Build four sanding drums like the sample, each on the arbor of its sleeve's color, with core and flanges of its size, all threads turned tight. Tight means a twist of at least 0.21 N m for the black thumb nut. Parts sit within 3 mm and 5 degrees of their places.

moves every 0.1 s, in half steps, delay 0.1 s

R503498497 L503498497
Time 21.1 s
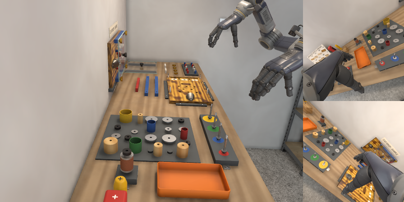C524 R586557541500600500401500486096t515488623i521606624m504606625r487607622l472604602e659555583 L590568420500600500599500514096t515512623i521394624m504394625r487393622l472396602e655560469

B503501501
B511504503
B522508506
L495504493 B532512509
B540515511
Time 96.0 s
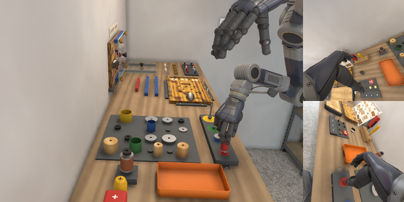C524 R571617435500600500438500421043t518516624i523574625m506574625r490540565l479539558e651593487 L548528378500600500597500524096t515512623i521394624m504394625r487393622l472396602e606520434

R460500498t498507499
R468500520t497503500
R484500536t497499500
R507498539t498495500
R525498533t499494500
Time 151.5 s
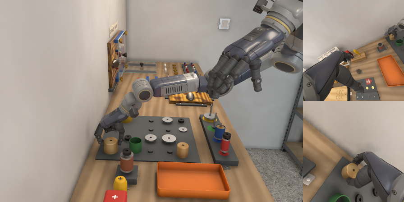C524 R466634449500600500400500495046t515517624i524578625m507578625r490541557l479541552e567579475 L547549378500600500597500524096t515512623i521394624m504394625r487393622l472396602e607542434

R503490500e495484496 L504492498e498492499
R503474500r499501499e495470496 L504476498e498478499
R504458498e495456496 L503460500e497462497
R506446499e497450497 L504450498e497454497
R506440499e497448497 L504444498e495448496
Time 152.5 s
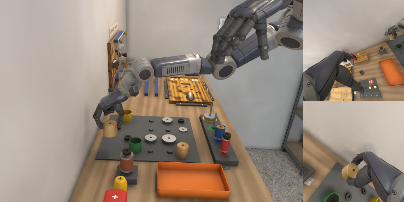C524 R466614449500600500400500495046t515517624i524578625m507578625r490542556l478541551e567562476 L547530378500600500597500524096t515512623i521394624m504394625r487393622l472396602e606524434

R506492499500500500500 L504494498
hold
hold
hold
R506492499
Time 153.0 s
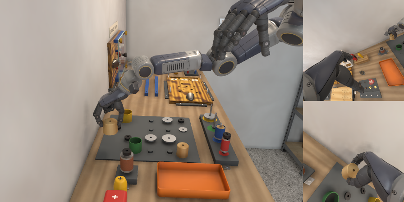C524 R466613449500600500400500495046t515517625i524578625m507578625r490542556l478541551e567558476 L547529378500600500597500524096t515512623i521394624m504394625r487393622l472396602e607521434

R516476505500506500500
R531462515500510500500
R554466529500514500500
R575476541500518500500
R590486548500520500500
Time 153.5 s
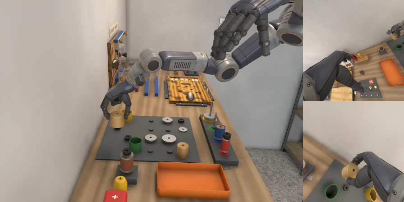C524 R474607453499600500400499504046t515517625i524578625m507578625r490542556l478541551e571566481 L547529378500600500597500524096t515512623i521394624m504394625r487393622l472396602e607521434

R595494552501520498500
R596498553501522498500
R599500553501522498500
R599500553501522498500
R598500554500522497500
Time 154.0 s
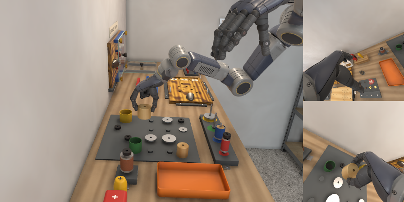C524 R499606468499600500403499524046t515517625i524578625m507578625r490542556l478541551e591584488 L547529378500600500597500524096t515512623i521394624m504394625r487393622l472396602e607521434

R598500554500522497500
R598500554501522498500
R599500553501522498500
R599500553501520498500
R596500553501520498500
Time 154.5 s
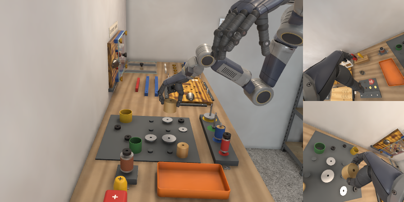C524 R525606483499600500410499543046t515517625i524578625m507578625r490542556l478541551e613593488 L547529378500600500597500524096t515512623i521394624m504394625r487393622l472396602e607521434

R598500554501522498500
R598502554501522498500
R596502553501522498500
R596500553501522498500
R598500551500522500500
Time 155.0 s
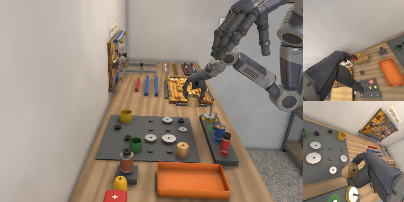C524 R551606498499600500421499561046t515517625i524578625m507578625r490542556l478541551e637596480 L547528378500600500597500524096t515512623i521394624m504394625r487393622l472396602e606521434

R592500549500520500500
R581498543501516498500e554482453
R560498531501512498500e534484461
R538500520500510500500t502515498r500501499
R521500512
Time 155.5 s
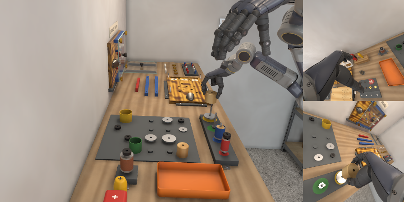C524 R572606509500600500431500573046t515517625i524578625m507578625r490542556l478541551e655592468 L548528378500600500597500524096t515512623i521394624m504394625r487393622l472396602e606521434

hold
R504498498501500498500
hold
hold
hold
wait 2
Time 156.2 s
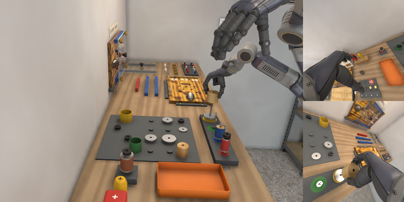C524 R573606510500600501432500573046t515517625i524578625m507578625r490543556l478541551e656591467 L547529378500600500597500524096t515512623i521394624m504394625r487393622l472396602e606521434

R500500500
hold
hold
hold
R504508498
R507516498t500515497
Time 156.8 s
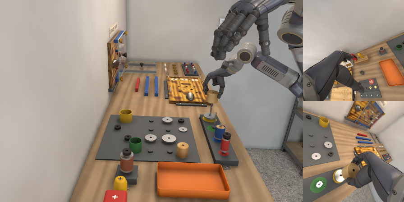C524 R573606511500600501432500573046t515517625i524578625m507578625r490543556l478541551e656591467 L547529378500600500597500524096t515512623i521394624m504394625r487393622l472396602e606521434

R506516499
R504514498
R503512500
R503516500
R501530498
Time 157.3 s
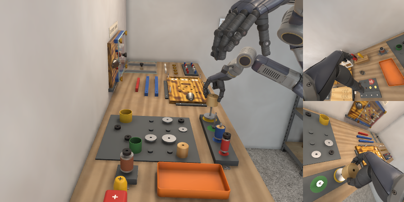C524 R573611511500600501432500573046t515517624i524578625m507578625r490543556l478541551e659589465 L547529378500600500597500524096t515512623i521394624m504394625r487393622l472396602e606521434

R503542497
R504548498
R503546500
R503534500
R503522500
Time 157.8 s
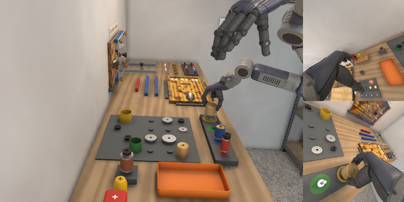C524 R573623510500600501432500573046t515517624i524578625m507578625r490543556l478541551e663587463 L547529378500600500597500524096t515512623i521394624m504394625r487393622l472396602e606521434

hold
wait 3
Rt500511499i500495500m500494499
Rt500504500i500498500m500498500
R501496498t500499500i500501500m500501500
R501492498t500498500i500502500m500502500
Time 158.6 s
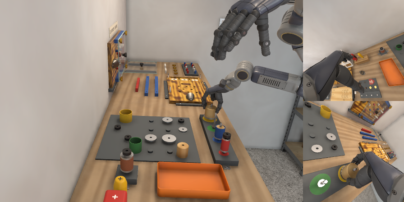C524 R573625511500600501432500573047t515516624i524578625m507578625r490543556l478541551e664587462 L547529378500600500597500524096t515512623i521394624m504394625r487393622l472396602e606521434

R503472500t500497500i500503500m500503500
R498452499499498502500t500496500i500504500m500504500
R471444497499490502500t500492500i500507500m500507500r500498504l500499502
R442448499500484500500m500506500r500499504l501498505
R418468500501482498500r500498507l500499504
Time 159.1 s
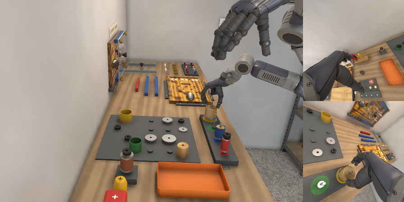C524 R571616510499600500430499571057t515511625i524584625m507583625r490542556l478541552e660589465 L548528378500600500597500524096t515512623i521394624m504394625r487393622l472396602e606521434

R402490500500482500500
R398502499500482500500r500500504l500500502
R399506497500482500500r500500502
R400510496499482502500r500500502
R400510499500482503500r500500502l501500502
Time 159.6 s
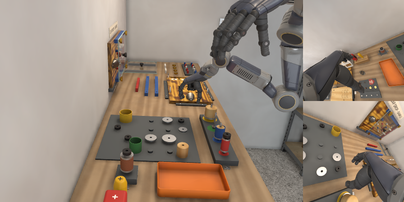C524 R544613510501600500419500558065t515506625i524587625m507587625r490541564l478540557e635596480 L547529378500600500597500524096t515512623i521394624m504394625r487393622l472396602e606521434

R400512499500482503500r500500502
R399512497499482502500
R399512497500480500500l500499501
R400512499502482501500e424474539
R402512497500482503500
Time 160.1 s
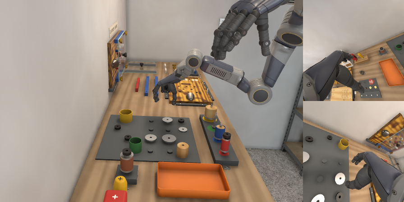C524 R516617510501600500410501543066t515506625i524587625m507587625r490541566l479539559e612593491 L547529378500600500597500524096t515512623i521394624m504394625r487393622l472396602e606521434

R400512499500482503500
R399512497500482503500
R402514497500482503500
R412512497500484503500
R424510498500486503500
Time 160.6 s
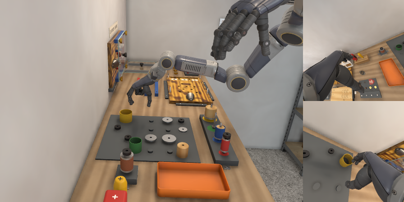C524 R488621510501600501404501527066t515506625i524587625m507587625r490540566l478539559e590581498 L547528378500600500597500524096t515512623i521394624m504394625r487393622l472396602e607521434

R447506498499490504500
R468504497497494503500
R487502500
R498498499
R504498498502500501500
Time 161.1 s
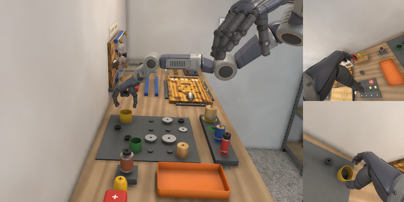C524 R474623510500600500402500519066t515506625i524587625m507587625r490540566l478539559e578571499 L547529378500600500597500524096t515512623i521394624m504394625r487393622l472396602e607521434

hold
R504502498
R504516498
R504530498
R504540498
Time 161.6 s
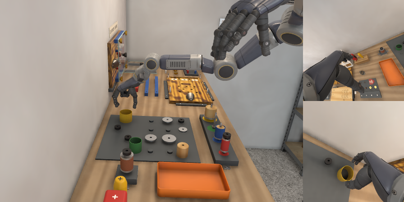C524 R474624509500600500402500519066t515506625i524587625m507587625r490540566l478539559e578571498 L547528378500600500597500524096t515512623i521394624m504394625r487393622l472396602e607521434

R504544498
R504534498
R501518498
R501506498
hold
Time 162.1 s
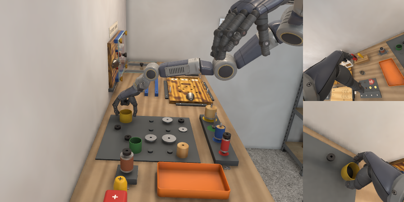C524 R474634509500600500402500519066t515506625i524587625m507587625r490540566l478539559e577570497 L547529378500600500597500524096t515512623i521394624m504394625r487393622l472396602e607521434

R504496498
hold
Rt500504500i500495500m500496500
Rt500511500i500489500m500490500
R504494498t500504500i500498500m500498500r500500499
Rt500501500i500498500m500498500r500499500
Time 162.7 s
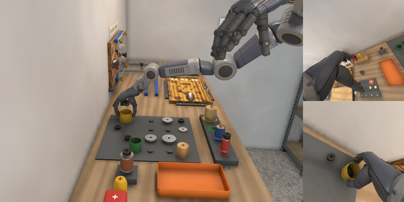C524 R474634509500600500402500519054t515512625i524580625m507581625r490540566l478539559e577570497 L547529378500600500597500524096t515512623i521394624m504394625r487393622l472396602e607521434

R503494500t500502500i499498500m500499500
Rt501507500i499495500m500495500r500500498l501501499
Rt501511499i499494500m500494499r500500497l501501497
Rt501511499r500500497
Rt500512498i500493499m500493498r500500497l501500497
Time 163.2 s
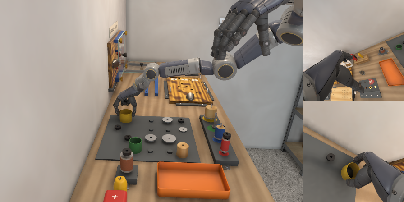C524 R474634509500600500402500519052t515513625i523580626m507580625r490540564l479540557e577570497 L547529378500600500597500524096t515512623i521394624m504394625r487393622l472396602e607521434

Rr500500497
Ri500493499r500500497l500500498
R504496498r500500497l500500498
hold
R505496497t501512499m499494499r500501497l500501498
